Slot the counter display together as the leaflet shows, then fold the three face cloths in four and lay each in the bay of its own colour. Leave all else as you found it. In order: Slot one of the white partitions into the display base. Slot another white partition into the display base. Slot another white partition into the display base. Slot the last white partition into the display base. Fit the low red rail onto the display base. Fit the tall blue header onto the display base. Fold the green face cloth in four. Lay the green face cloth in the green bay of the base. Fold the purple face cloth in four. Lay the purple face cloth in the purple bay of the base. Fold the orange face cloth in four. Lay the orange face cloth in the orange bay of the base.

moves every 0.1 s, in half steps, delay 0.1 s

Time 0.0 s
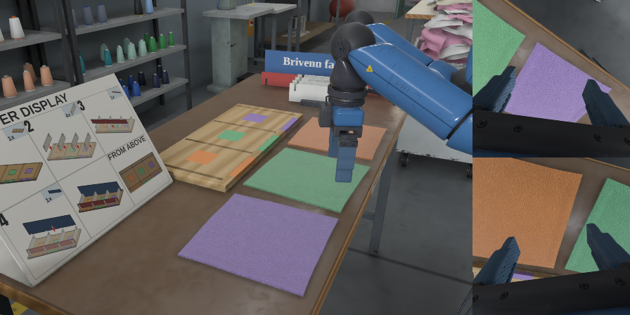C526 R579602529500600500492500400094e629569471 L549595428500600500492500400094e605560376

hold
R500494500 L500494500
R500484500e500484500 L500484500e500484500
R500474500e500472500 L500476500e500472500
R500478500e500476498 L502478500e502476498
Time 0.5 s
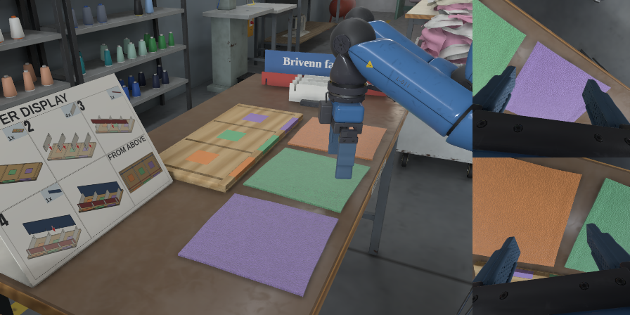C526 R579599529500600500492500400094e629565472 L549592429500600500492500400094e604557376

hold
hold
hold
hold
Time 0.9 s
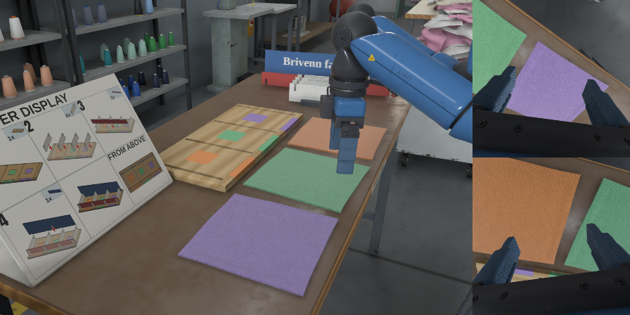C526 R579598529500600500492500400094e629564471 L550591428500600500492500400094e605556376

B500499500
B501494503
B503485506
L500500502 B504476510
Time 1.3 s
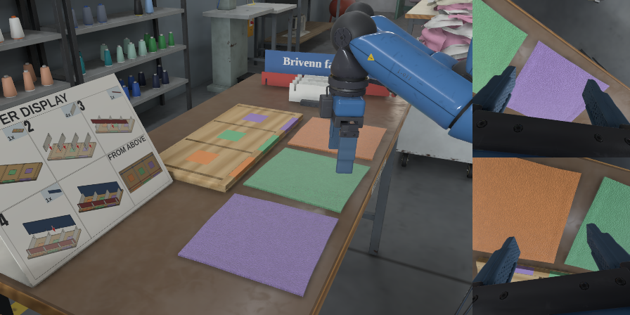C526 R578597530500600500493500400094e629564472 L549591429500600500493500400094e605556377

B506467513
B507460517
B509454519
B510449521
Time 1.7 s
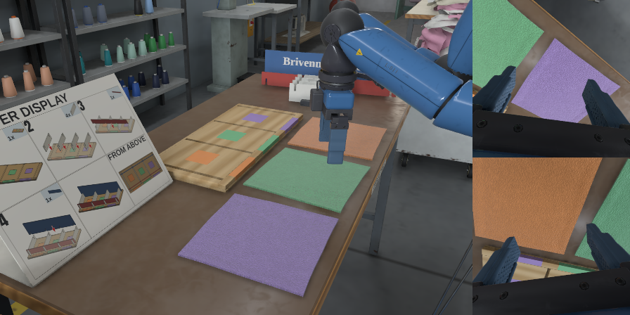C526 R569598544500600500498500400094e622564490 L546591442500600500498500400094e604556393

B511445523
B510444524
B511444524
B511444523
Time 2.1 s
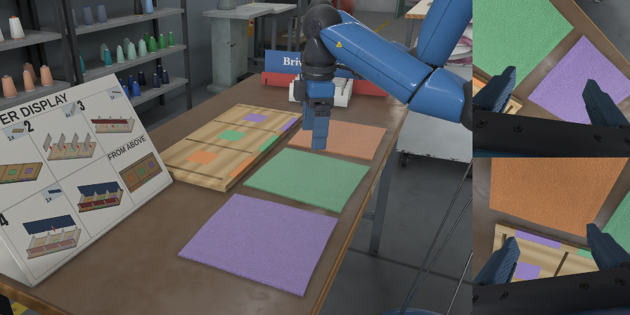C526 R556598562500600500505500400094e612564512 L539591459500600500505500400094e601556414

B510447522
B509451520
B508457518
B507464516
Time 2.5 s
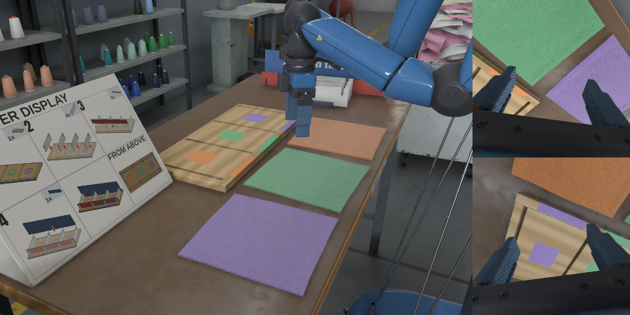C526 R543598578500600500512500401094e602564531 L533591474500600499511499401094e597556432

B505471512
R503496494 B503479508
B502489505
hold
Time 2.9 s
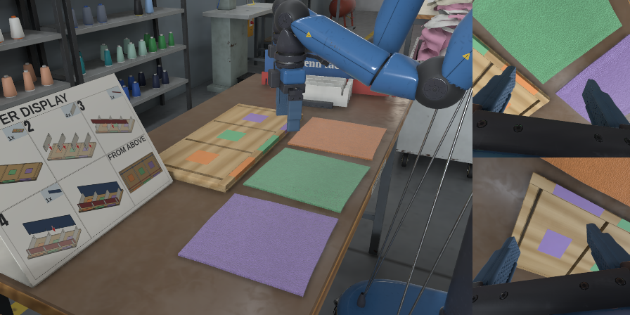C526 R537598584500600500515500401094e598564539 L530591480500600499514499401094e595556440

hold
hold
hold
hold
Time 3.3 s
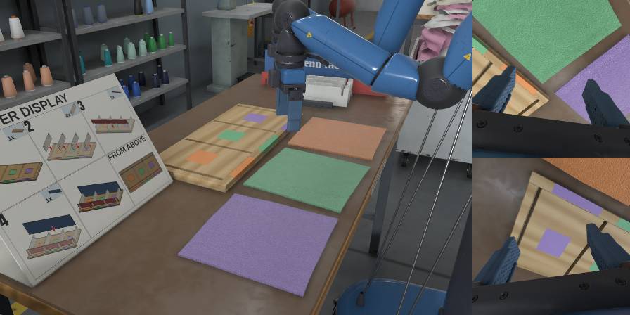C526 R537597583500600500515500401094e598564538 L530591478500600500514500401094e595556440

hold
R539498526503510510460 L511506461503510506460
R578492547503518519460 L524512416504522513460
R596488552501522518460 L534514400503526510460
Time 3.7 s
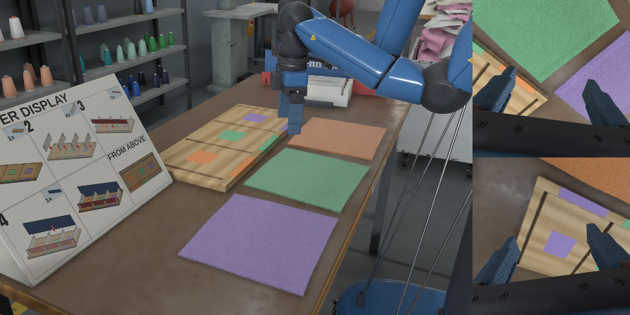C526 R545597589493600501508502400090e604566536 L532592471496600502506502400087e601560434

R596488554501522518460 L536514400501526506460
R591492557501522518460 L532516403497526504460
R589494559502522516469 L527516407495526503472
R589494559502520516500 L527516407496526501500
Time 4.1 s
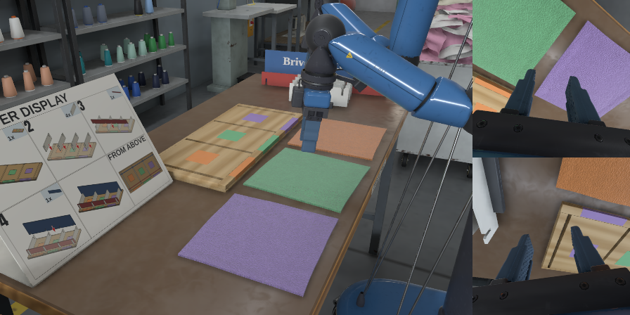C526 R566595601479598504490502400042e612567533 L539595449492600503486502401030e615565424

R589492559502520516500 L531516405496524497500
R591490557501522518500 L534516402497524495500
R593490555503522519500 L534514402497526495500
R593492557504522517500 L534514404498526498500
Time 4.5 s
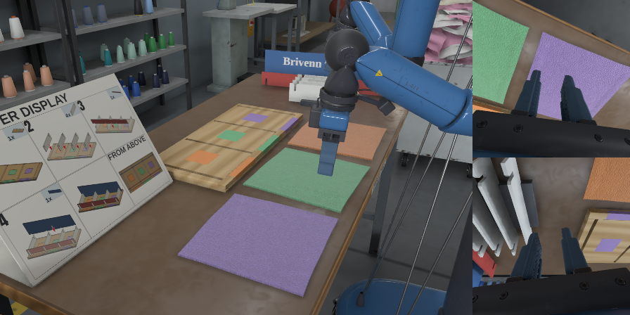C526 R586593614466594510474501403030e616567534 L546599428495600503467501406031e624567418

R585492554502520516500 L532516403498526500500
R552494535501512510500 L530516403498526502500
R516498512 L527514411500524502500
L516510444500514502500
